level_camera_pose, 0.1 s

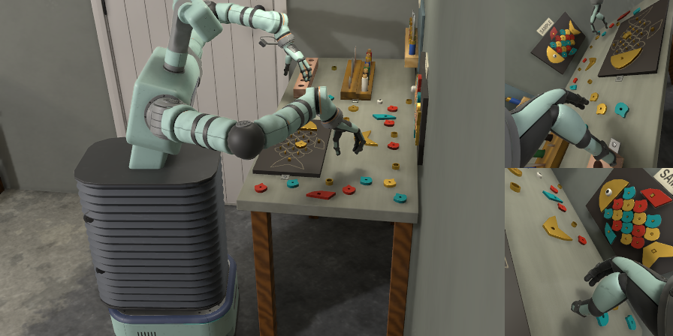R 225 839 1537, -1 100 1, 97 1 23, 39, tips 13 13 105, 17 65 105, 3 65 105. L 110 793 2033, 0 100 0, -73 0 68, 81, tips 13 10 103, 18 -89 104, 3 -90 105. Base. Camera 897, -3 50 87, 100 6 0
R556710634499600501597501523039t500500500i500500500m500500500 L527698758500600500427500568081t500500500i500500500m500500500 B500500500

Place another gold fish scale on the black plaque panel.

R565710626500600500599500515039i500499500m500500499
